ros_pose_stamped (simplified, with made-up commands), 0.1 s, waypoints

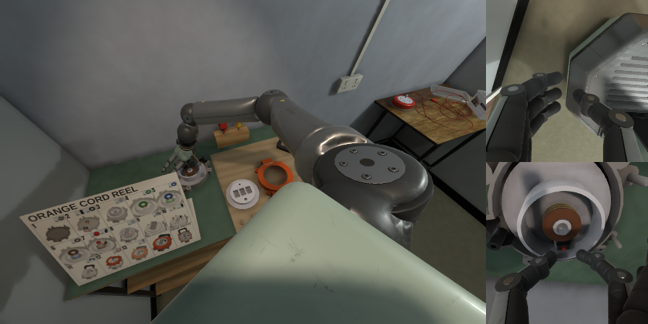R 668 -233 868, 29 15 -94, -8 99 13, 25, tips 0 -22 145, 23 98 132, 0 20 146, -23 98 133. L 121 284 435, 1 -1 -100, 1 -100 1, 13, tips 0 17 145, 23 -15 147, 0 -15 147, -23 -15 147. Base. Head -46 52. Camera 107 -54 1538, 43 -44 -79, -72 -70 0
right_pose: {position: {x: 0.6679, y: -0.2327, z: 0.8681}, orientation: {x: -0.031, y: 0.986, z: 0.069, w: 0.151}}
right_gripper: {position: 0.0245}
right_thumb: {thumb_x: 0.0000, thumb_y: -0.0225, thumb_z: 0.1449}
right_index: {index_x: 0.0230, index_y: 0.0983, index_z: 0.1324}
right_middle: {middle_x: 0.0000, middle_y: 0.0198, middle_z: 0.1463}
right_ring: {ring_x: -0.0230, ring_y: 0.0977, ring_z: 0.1332}
left_pose: {position: {x: 0.1207, y: 0.2835, z: 0.4351}, orientation: {x: 1.000, y: 0.004, z: 0.003, w: 0.004}}
left_gripper: {position: 0.0134}
left_thumb: {thumb_x: 0.0000, thumb_y: 0.0165, thumb_z: 0.1448}
left_index: {index_x: 0.0230, index_y: -0.0146, index_z: 0.1466}
left_middle: {middle_x: 0.0000, middle_y: -0.0146, middle_z: 0.1466}
left_ring: {ring_x: -0.0230, ring_y: -0.0146, ring_z: 0.1466}
base: {forward: 0.0000, left: 0.0000, turn_left: 0.000}
head: {pan: -0.798, tilt: 0.902}

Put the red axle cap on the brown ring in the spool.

right_pose: {position: {x: 0.6626, y: -0.2383, z: 0.8755}, orientation: {x: -0.030, y: 0.986, z: 0.069, w: 0.152}}
right_gripper: {position: 0.0314}
right_thumb: {thumb_x: 0.0000, thumb_y: -0.0265, thumb_z: 0.1449}
right_index: {index_x: 0.0230, index_y: 0.1023, index_z: 0.1301}
right_middle: {middle_x: 0.0000, middle_y: 0.0248, middle_z: 0.1463}
right_ring: {ring_x: -0.0230, ring_y: 0.1021, ring_z: 0.1294}
left_pose: {position: {x: 0.1205, y: 0.2838, z: 0.4349}, orientation: {x: 1.000, y: 0.000, z: -0.001, w: 0.000}}
left_gripper: {position: 0.0140}
left_thumb: {thumb_x: 0.0000, thumb_y: 0.0169, thumb_z: 0.1449}
left_index: {index_x: 0.0230, index_y: -0.0154, index_z: 0.1466}
left_middle: {middle_x: 0.0000, middle_y: -0.0154, middle_z: 0.1466}
left_ring: {ring_x: -0.0230, ring_y: -0.0154, ring_z: 0.1466}
base: {forward: 0.0001, left: -0.0001, turn_left: 0.000}
head: {pan: -0.786, tilt: 0.902}
